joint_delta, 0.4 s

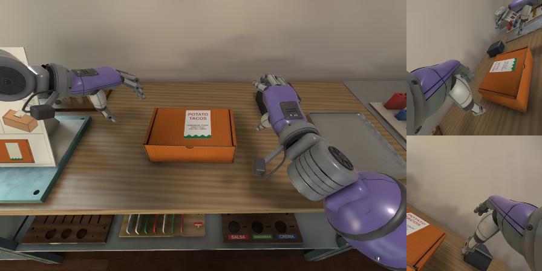R joints 43 44 -35 136 -20 -57 60, 530 -138 1011, 76 8 -64, 64 7 77, 94, tips 15 -8 124, 21 101 126, 4 101 125, -13 102 122. L joints 83 68 -55 112 83 -42 -8, 541 195 1002, 27 -19 -94, -66 67 -32, 73, tips 15 -3 125, 21 -90 125, 4 -90 125, -13 -91 121. Torso joints 421. Base. Head 0 48. Camera 169 0 1301, 67 0 -74, 0 -100 0

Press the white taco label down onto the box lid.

R498497499499495499501501t500500500i500500500m500500500r500500500 L450567526500513601540500t500500500i500500500m500500500r500500500
